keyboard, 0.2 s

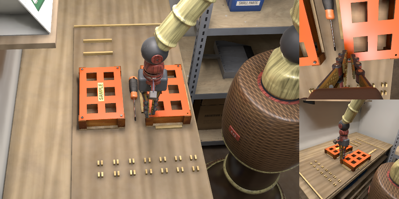R 63 1121 927, 0 100 0, 100 0 5, 8. Base. Camera 1208, 4 75 66, 100 -5 0

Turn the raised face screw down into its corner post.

> d2 s1 e26 x2
